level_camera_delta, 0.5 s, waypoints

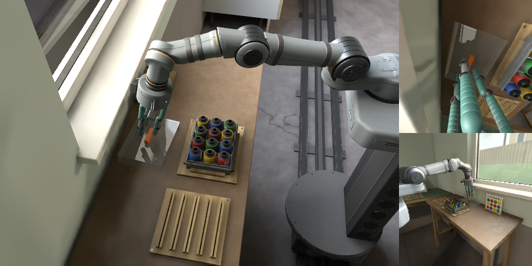R -154 953 801, -21 98 -1, 71 17 68, 38. Base. Camera 1046, 1 77 63, 100 -1 0

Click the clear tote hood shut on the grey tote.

R499527501500500501500 B500500500
